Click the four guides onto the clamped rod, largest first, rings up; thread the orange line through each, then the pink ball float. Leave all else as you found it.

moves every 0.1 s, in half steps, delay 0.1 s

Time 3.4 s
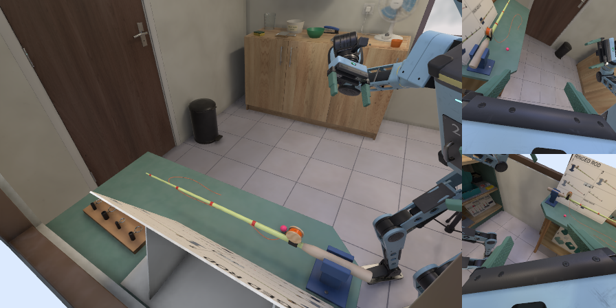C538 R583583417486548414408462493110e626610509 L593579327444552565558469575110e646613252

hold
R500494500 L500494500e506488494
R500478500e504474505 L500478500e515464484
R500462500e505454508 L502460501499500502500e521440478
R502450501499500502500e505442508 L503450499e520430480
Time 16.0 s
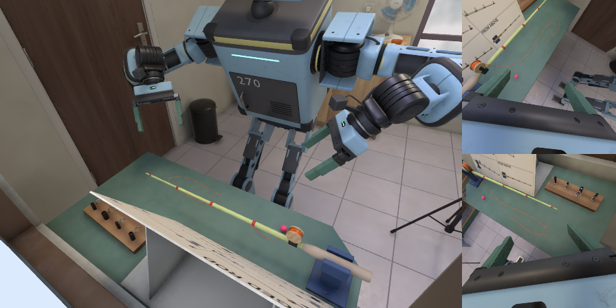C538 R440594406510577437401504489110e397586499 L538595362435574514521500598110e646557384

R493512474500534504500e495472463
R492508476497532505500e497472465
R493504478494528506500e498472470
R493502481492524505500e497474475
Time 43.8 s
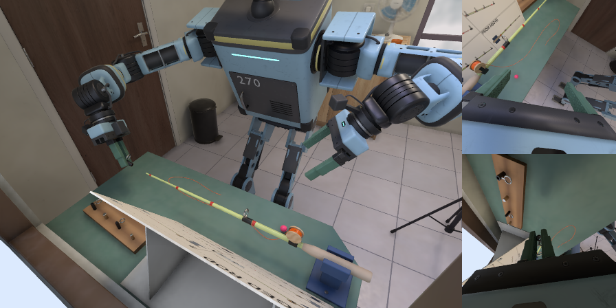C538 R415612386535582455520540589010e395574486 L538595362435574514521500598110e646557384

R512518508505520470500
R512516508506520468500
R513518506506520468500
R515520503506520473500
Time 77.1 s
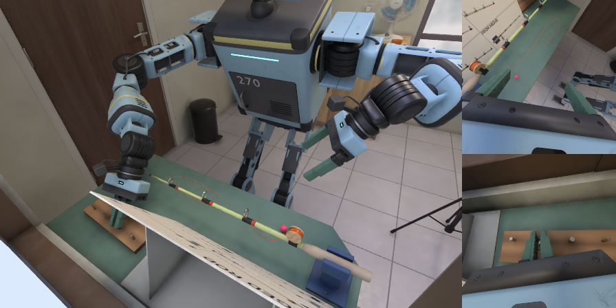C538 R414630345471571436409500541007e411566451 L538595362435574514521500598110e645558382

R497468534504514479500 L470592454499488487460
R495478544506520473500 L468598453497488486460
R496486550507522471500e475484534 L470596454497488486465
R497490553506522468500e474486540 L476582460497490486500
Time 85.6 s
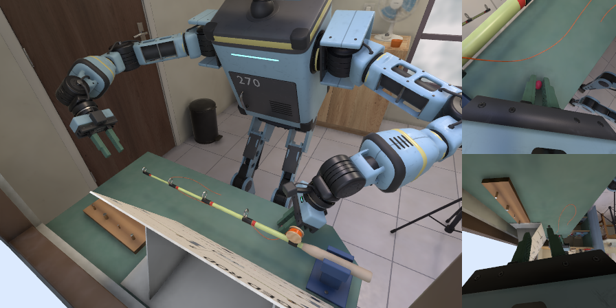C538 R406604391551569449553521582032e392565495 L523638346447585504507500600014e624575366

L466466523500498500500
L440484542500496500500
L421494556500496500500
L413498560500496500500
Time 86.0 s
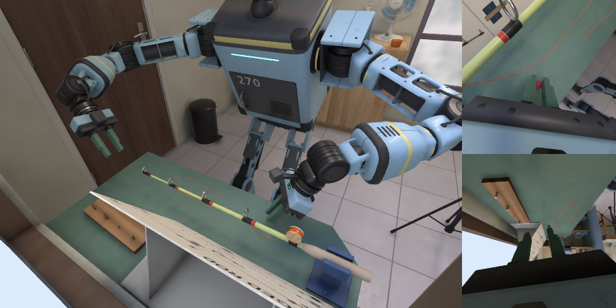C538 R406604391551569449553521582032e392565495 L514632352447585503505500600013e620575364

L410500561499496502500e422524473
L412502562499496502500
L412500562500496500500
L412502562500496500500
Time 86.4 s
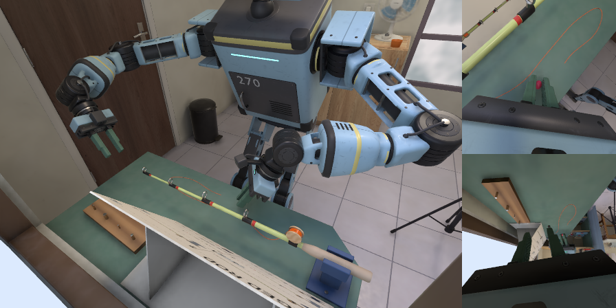C538 R406604391551569449553521582032e392565495 L495632365447585501503500600013e603581358

L412502562500496500500e402526494
L412502562500494500500e397522500
L412500562e397520507
L412502562499496502500e395520515
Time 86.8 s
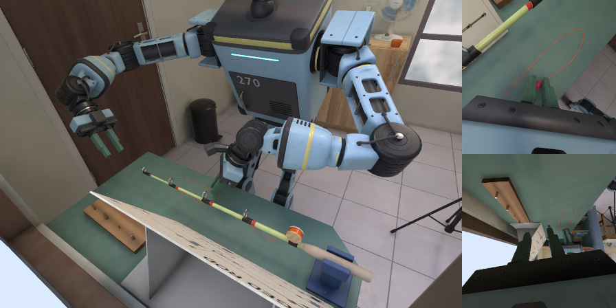C538 R406604391551569449553521582032e392565495 L478633377447585500499500600013e582586357

L412502562499496502500e396518521
L412500562500496500500e397514526
L412500562500496500500e399510535
L413500560499496502500e402506541
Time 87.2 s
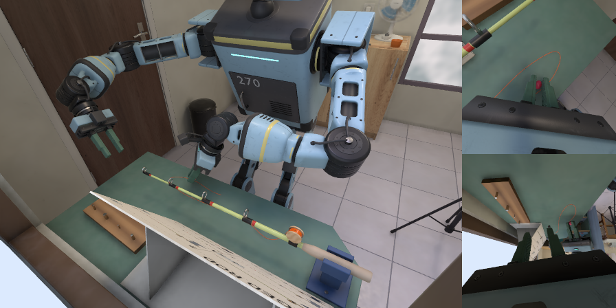C538 R406604391551569449553521582032e392565495 L457633392448585498496500600013e559590361

L413500560499496502500
L417502558500496500500
L433504547500496500500
L452508533
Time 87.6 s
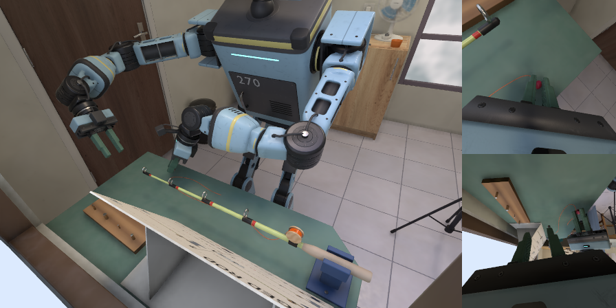C538 R406604391551569449553521582032e392565495 L441633404448585497493500600013e538591371

L471512519
L483514511
L491518506
L494518506
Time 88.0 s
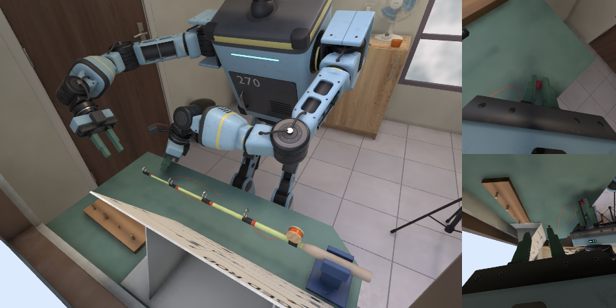C538 R406604391551569449553521582032e392565495 L433636409448585496492500600013e531592377

L496512502
hold
L500500500
hold
L500500500500498500513
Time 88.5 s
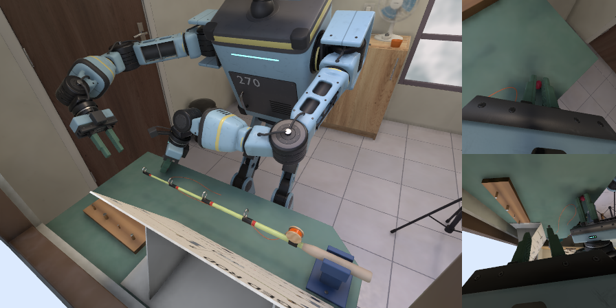C538 R406604391551569449553521582032e392565495 L432638410447585496492500600013e531593378

hold
hold
hold
R500500500500498500500 L502496501
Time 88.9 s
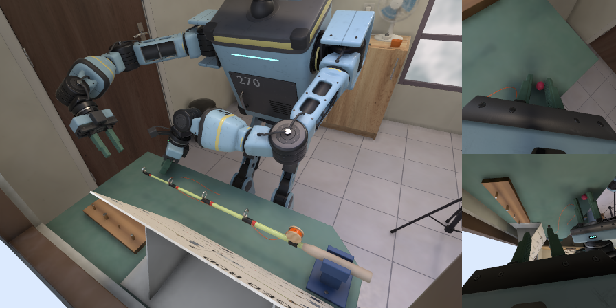C538 R406604391551569449553521582032e392565495 L432638409447585496491500600026e531593379

R499500502496488507500 L504480500
R501500503491476513500 L508464498
R501500503489470517500 L514460497503492499500
R499500502488468518500 L519468493504480498500
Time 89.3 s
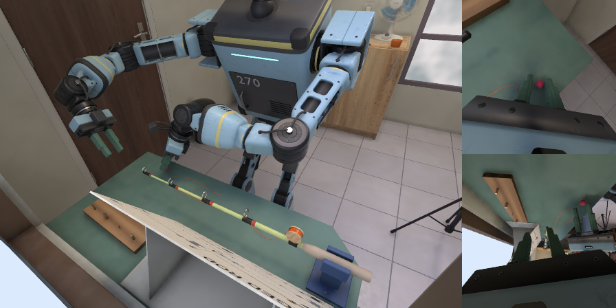C538 R406604392552571452541528587032e393565494 L433633409447585495491500600026e531592377

R499500502486468517500 L520480487504470493500
R499500502486468517500 L523492484505466492500
R501502503488468518500 L521498485506464494500
R501500503488468518500 L523500484506462494500
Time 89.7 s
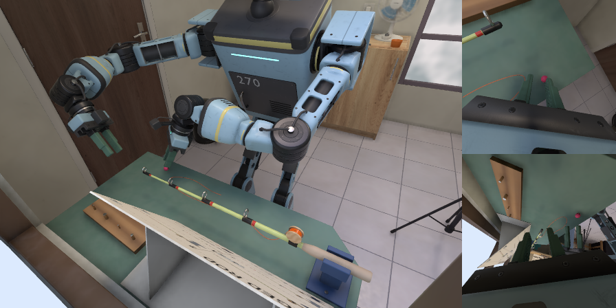C538 R406604392553574458515540590032e393566491 L438629407453588488469497595026e531591377

R499498502486468517500 L523498484505462492500
R499500502486468517500 L523498486505464492500e492496505
R499500502486468517500 L523498486505464492500
R499500502487468516500 L523498486507464493500
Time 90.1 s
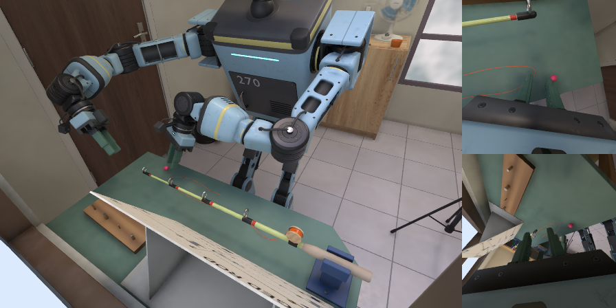C538 R406604393552577464488549586032e394565488 L443629403463591480444496583026e530591378

R499500502487468516500 L523500486507462493500
R500500500486468517500 L524500485506462494500e496492500
R502500501485468516500 L523500484506464494500e495482492
R502500501486468515500 L524500485506464494500e497484493
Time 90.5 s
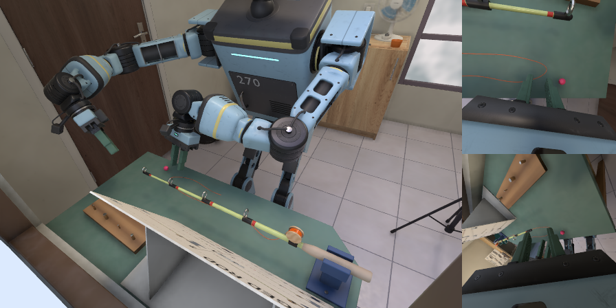C538 R406604393550580468461554575032e394565486 L448629400474593475423495564026e530591378

R499502502486468515500 L523500486508464495500e498484492
R500498500485468516500 L522500488508464495500e499482490
R500500500486468515500 L525502487508462495500e500478488
R500500500486468515500 L522500488509462497500e504482491
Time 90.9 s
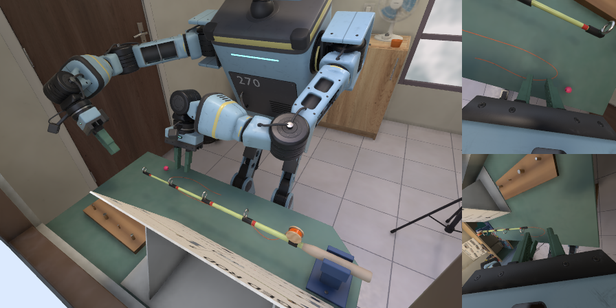C538 R406604393548583471439555556032e394565484 L453629398485595475409496540026e529588376

R500500500486468515500 L522502488509464497500e507490490
R502502501486468515500 L522502488508464498500e509488487
R502500501484468514500 L523502486510462499500e510492488
R501498498484468514500 L522502488510462499500e513490487
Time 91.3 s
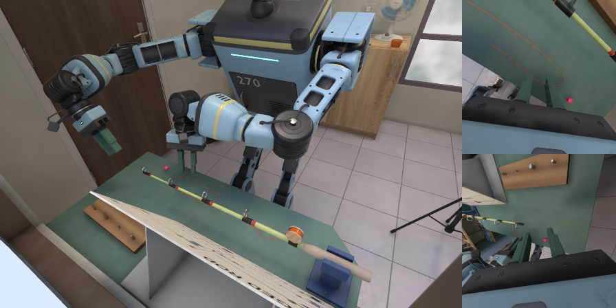C538 R406605393545585473422552534032e395565483 L458629395493597477401496513026e531584374

R500500500484468514500 L523504491510464499500e511488486
R503500499484466514500 L521504490509464501500e515496488
R502500501485466512500 L521504490509464501500e518502488
R503500499485468512500 L521504490511464502500e518492483
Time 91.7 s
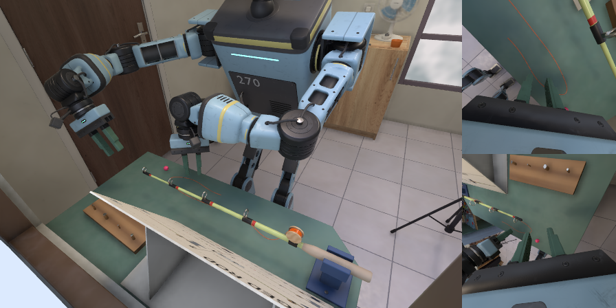C538 R406604393543586474411546507032e395565483 L463630393498599483401496485026e533583371

R501502498485468512500 L519504489509462504500e520494484
R501498498484466514500 L519502489509462504500
R503500499485466512500 L521506490511464502500
R503502499485468512500 L521506490511464502500
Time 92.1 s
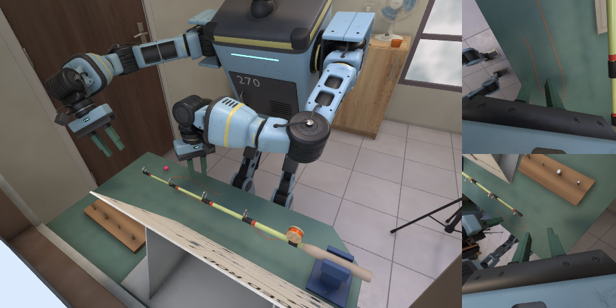C538 R406604393541588474409536479032e395565483 L467631390500600490409496458026e538583368

R503502499483468511500 L520504491509464501500
R503500499483466511500 L518504490509464501500
R503500499485466509500 L518504490508466503500
R504500498486466510500 L518504490508470503500
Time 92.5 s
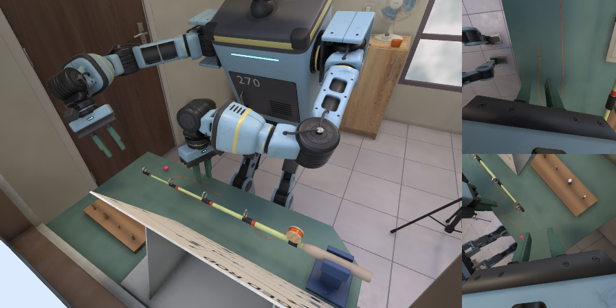C538 R407604393540588474415525454032e395566483 L471632388501600497424499435026e543586366

R504500498486466510500 L510502495506482502500
R504498498483466511500
R503500499485466509500
R503500499485468509500
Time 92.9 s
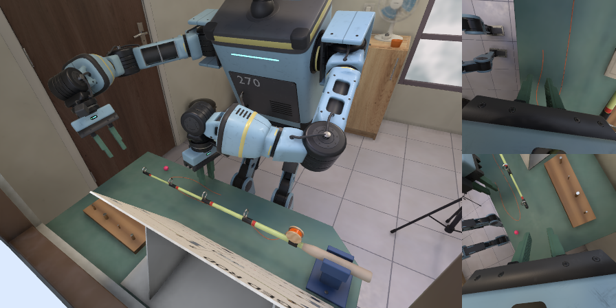C538 R408604393539588474428512431032e395567482 L473632387500600501432500427026e546588365

R506500499486468507500
R506500499487472508500e499494502
R503500499492482505500
hold
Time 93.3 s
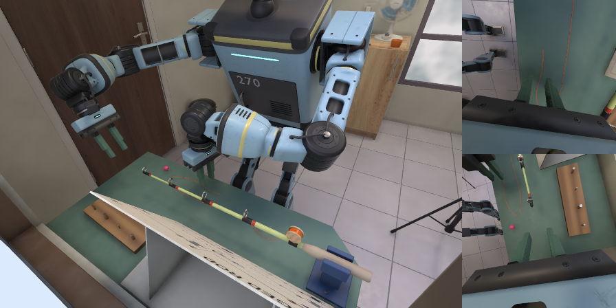C538 R409605392539588474445500417032e395567482 L473632387500600500431500427026e546588366

hold
hold
L505518492500490500500
L508534484500482500500
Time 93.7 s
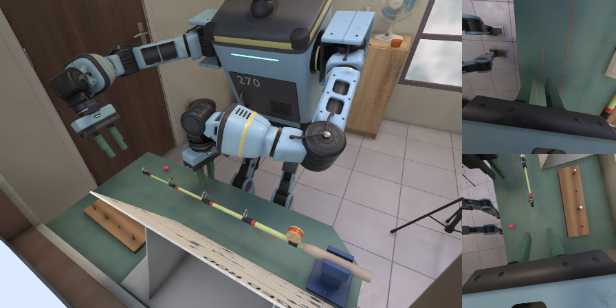C538 R409604392540588474446500416032e395566482 L473632387500600500432500427026e546588366

L509538487500486500500
L503528492499492502500
L502524497
L501520498
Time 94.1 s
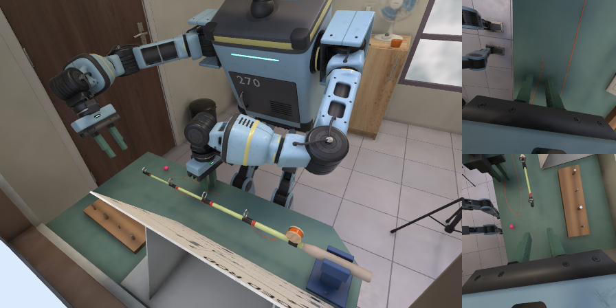C538 R409604392540588474446500416032e395566482 L474639385500600500439500421026e549592366

L500514500
hold
hold
hold
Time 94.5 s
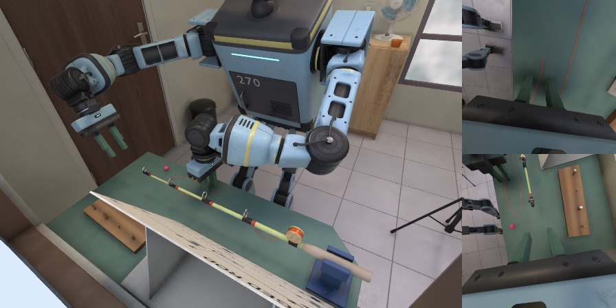C538 R409604392539588474446500416032e395566482 L474640385500600500439500421026e549592366

L501506498
L501500498
L501498498
hold
R500500500 L501502498
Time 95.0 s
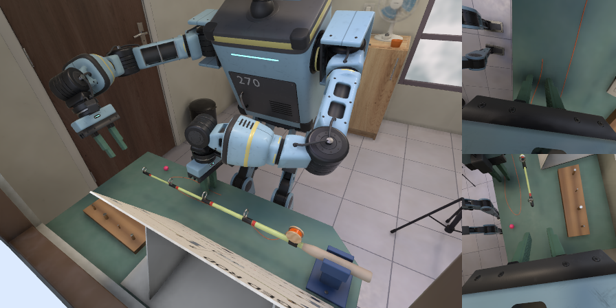C538 R409604392540588474446500416032e395566482 L475640384500600500439500420026e549592366

L501506498
L500506500
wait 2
L500506500500500500474
hold
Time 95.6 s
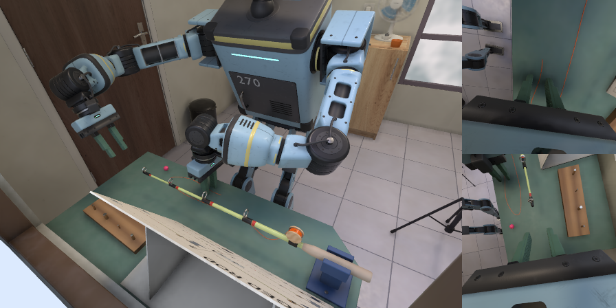C538 R409604392539588474446500416032e395566482 L475640384500600500439500421026e549592366

hold
hold
hold
hold
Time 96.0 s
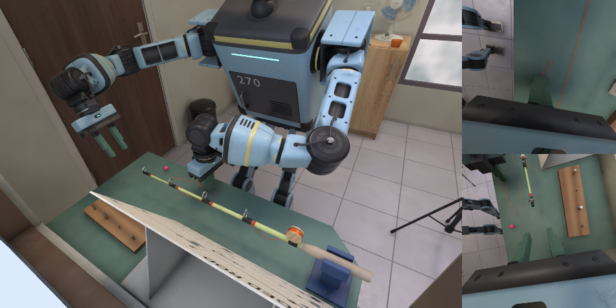C538 R409604393539588474446500416032e395566482 L475640385500600501439500421000e549592366

L499504494
L499492494
L499478494
L498480499
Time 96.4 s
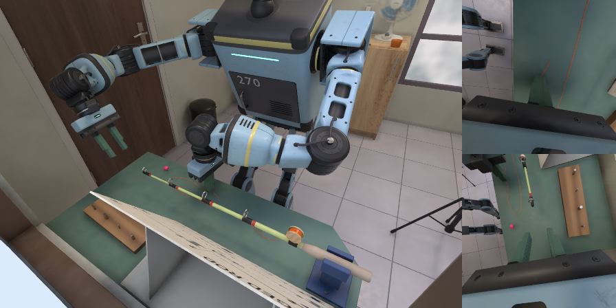C538 R409605392540588474446500416032e395566482 L475640384500600500439500420000e550592366

L499492502
hold
hold
hold
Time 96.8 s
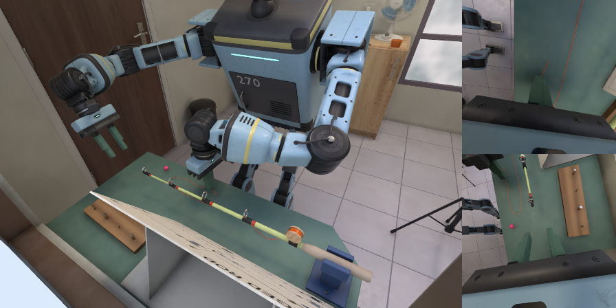C538 R409604392540588474446500416032e395566482 L475637384500600500439500421000e549591365

L500510500503500499500
L502518501504500498514
L502516501
hold
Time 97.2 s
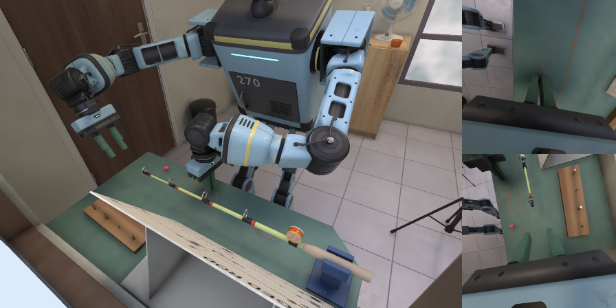C538 R409604392539588474446500416032e395566482 L475639384501600502439502420013e549592366

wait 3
L501500498
L502502497
L502504497
L501508498
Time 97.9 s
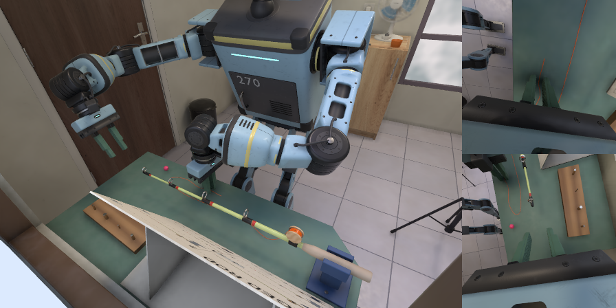C538 R409605392540588474446500416032e395566482 L475640384500600502439502421014e550592366

hold
hold
hold
L500506500502500501486
hold
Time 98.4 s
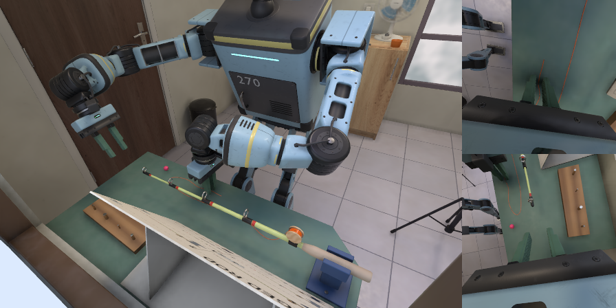C538 R409604392539588474446500416032e395566482 L475640384500600502439502421014e550592366

hold
hold
L502504501
L502492501
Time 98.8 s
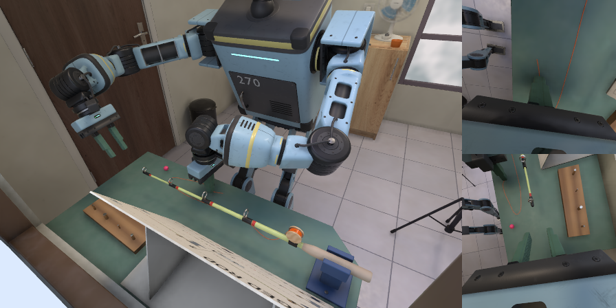C538 R409604392540588474446500416032e395566482 L475640384500600502439502421000e550592366

L502478501
L500478500
hold
hold
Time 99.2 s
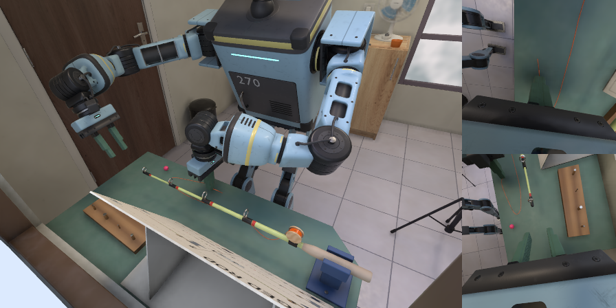C538 R409604392540588474446500416032e395566482 L475637384500600502439502421000e550591365

hold
R527498484 L512482493500508500500
R555498467 L527468484498516499500
R578496453 L546468473498526499500
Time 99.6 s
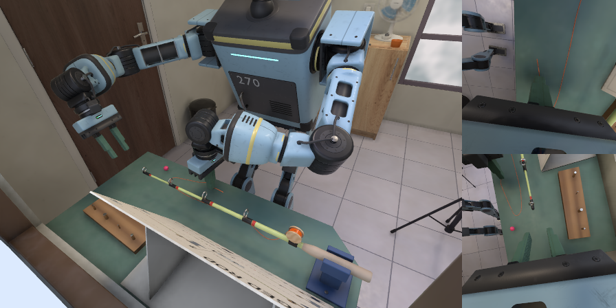C538 R410604391540588474445500416032e395567481 L476635384500600502437502422000e551591365

R588496445 L559478464498534499500
R595496442 L563482462497538501500
R595498442 L563484462496538500500
R594496444 L563484462496538500500
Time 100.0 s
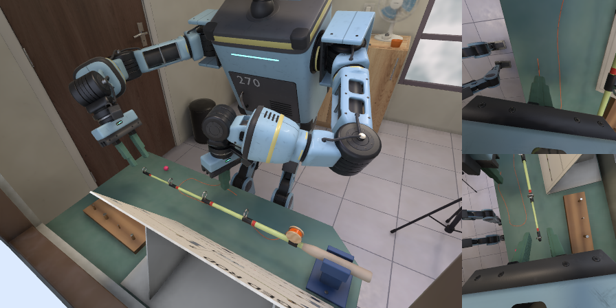C538 R431604378540588475446500416032e400567470 L489629376500600500419500441000e562587359

R594496444 L563484462497538498500
R594496444499500502500 L563484462498538499500
R595496442 L560482463498538499500
R593496441e554486435 L560482463496538500500
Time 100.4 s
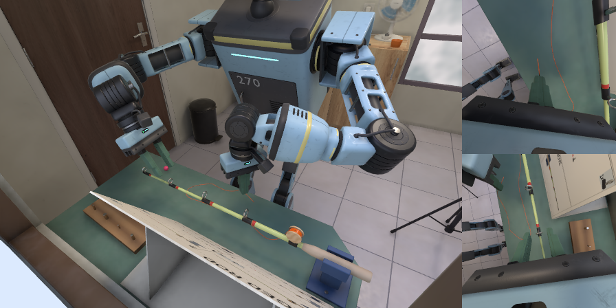C538 R452603366539588475446500416032e408567455 L503626367500600498406499467000e576583356

R594496444 L561484461496538500500e570472495
R594496444 L563484462497538498500
R591498444 L563482462497538498500
R579506451 L562484464497538501500
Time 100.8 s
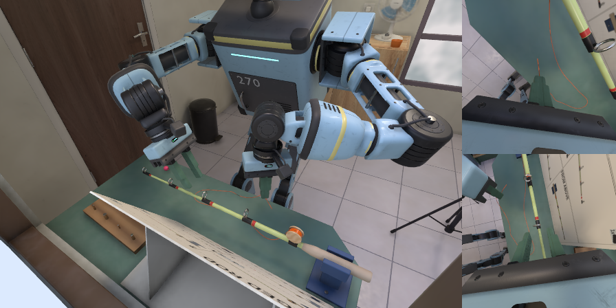C538 R472602354539588475446500416032e422564441 L516622359499600495400499495000e591577355

R567512460 L560484463497538501500
R552518467 L563484462497538498500
R545522472 L560482463497538498500
R538528475 L556484465496538500500
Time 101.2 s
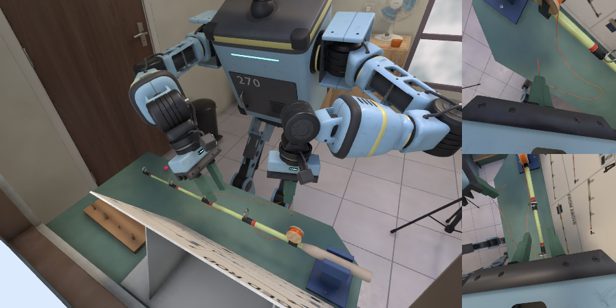C538 R485605345539588475446500416032e436564431 L529619351497600493403499523000e606573357

R537530476 L551484466496538500500
R534530477 L542486468494538498500
R532526480 L533488471491538499500
R519516489 L522490476491536499500
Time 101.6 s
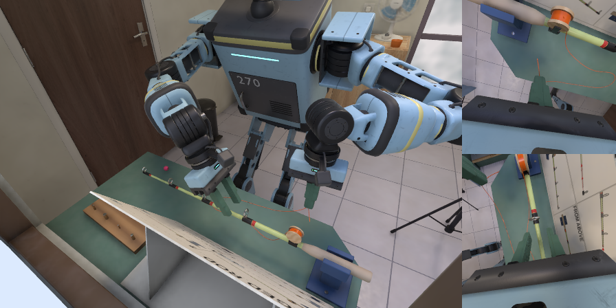C538 R492611341539588475446500416032e446566427 L538616345495599491412500547000e617569361

L515490481491536499500
L505490484489536498500
L499492487488536500500
L490494489488536500500
